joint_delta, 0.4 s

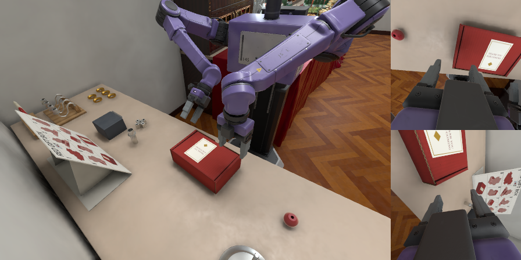R joints 123 30 45 130 -115 -79 53, 506 -125 913, 75 -7 -66, 65 -5 75, 70. L joints 127 12 35 77 -17 -76 50, 586 135 954, 1 0 -100, -9 -100 0, 70. Torso joints 716. Base. Camera 945 313 1393, -55 -51 -67, -62 78 -9

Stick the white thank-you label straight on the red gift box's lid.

R606667462458752650098500 L504531491486502476474500 T499 B500500500
